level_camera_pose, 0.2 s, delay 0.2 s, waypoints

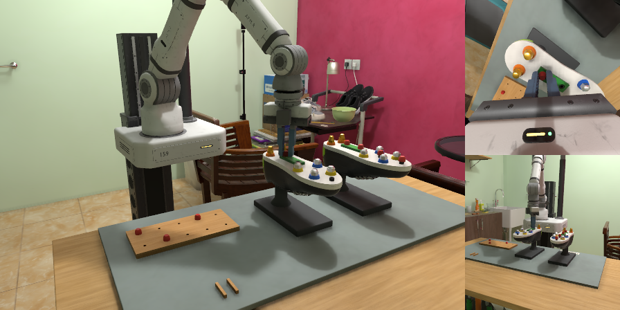R 133 263 867, 0 100 1, 92 1 -39, 14. Base. Camera 445, -1 30 95, 100 2 0
R533566467500600501592501461014 B500500500

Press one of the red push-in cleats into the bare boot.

R533569467500600501592501460000
